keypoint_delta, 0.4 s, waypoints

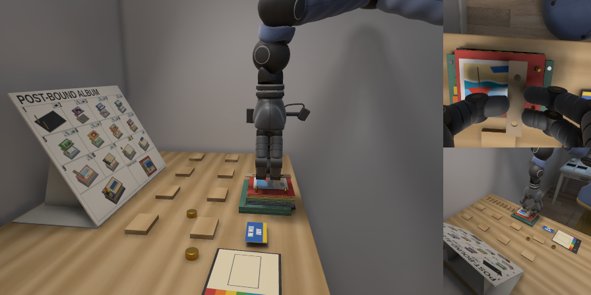R 104 224 660, 0 100 1, -14 1 -99, 14, tips 0 -21 159, 15 16 160, -15 16 160. Base. Camera 295, 0 23 97, 100 1 0

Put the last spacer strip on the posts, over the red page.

R504506495500500485504499513t500503498i500497499m500498498 B500500500
